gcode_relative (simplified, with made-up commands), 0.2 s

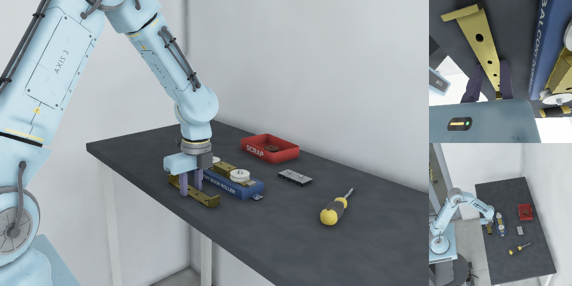R 500 85 14, 0 0 -100, 100 0 0, 30. Base. Camera 9 -577 412, 60 73 -33, 77 -63 1

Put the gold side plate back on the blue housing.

G91 G1 X0.0 Y0.0 Z17.3 A0.0 B0.0 C0.0 S23.8
